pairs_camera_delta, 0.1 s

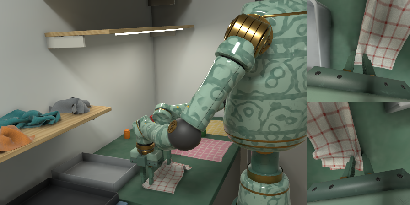R 50 251 1314, 6 97 24, -90 -5 43, 21. L -24 294 1159, 5 97 24, 90 6 -43, 21. Base. Camera 579, -5 -97 -24

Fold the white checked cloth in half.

R: position x=-2 y=-2 z=+1 grip=+9 | L: position x=-3 y=-2 z=+2 grip=+9
